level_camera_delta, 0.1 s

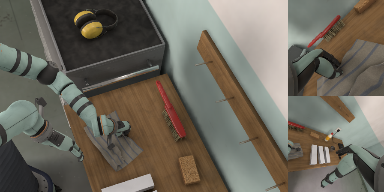R -162 1030 392, 0 100 0, 92 0 -38, 81, tips 13 -10 103, 18 89 104, 3 90 105. L 9 1412 617, 0 100 1, -82 1 -57, 8, tips 13 -27 104, 18 -47 105, 3 -47 105. Camera 2244, 6 87 50, 100 -7 0

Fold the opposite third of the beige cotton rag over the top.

R500500500 L497502499500500500493t500498500i500504500m500504500
